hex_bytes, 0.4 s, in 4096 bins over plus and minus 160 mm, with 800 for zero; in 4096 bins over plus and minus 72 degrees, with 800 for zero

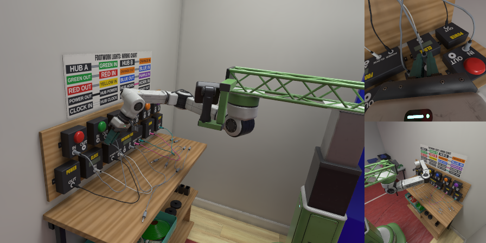R -307 496 1053, -50 85 -13, -35 -34 -87, 13. Base. Camera 753, 3 33 94, 100 -9 0

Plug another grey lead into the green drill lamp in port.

7C27FB816800800800FEF800800800
